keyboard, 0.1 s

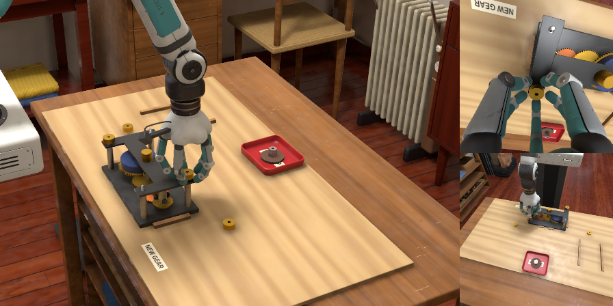R -78 881 1338, 0 100 -1, 27 0 96, 34, tips 0 -25 147, 24 -8 147, 15 20 146, -15 21 147, -24 -8 147. Base. Camera 1748, 1 53 85, 100 -1 0

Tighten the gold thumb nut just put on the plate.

> q11 x1 index -1 0 0 ring 1 -1 1 little 1 0 1
